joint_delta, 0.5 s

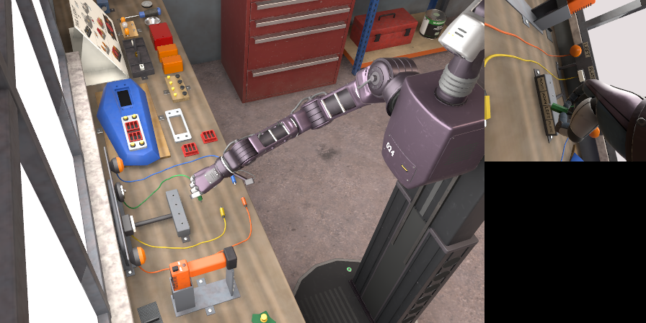R joints 11 36 -21 90 14 -35 -8, 545 -280 919, 39 -35 -85, 85 49 19, 3, tips 15 28 90, 15 48 91, 6 38 53, -8 35 47, -18 35 43. Torso joints 828. Base. Camera 728 550 2039, -24 -61 -75, -94 33 3

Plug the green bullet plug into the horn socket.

R536441466439316564429497t501507497i501494497m500500500r500500500l500500500 B500500500
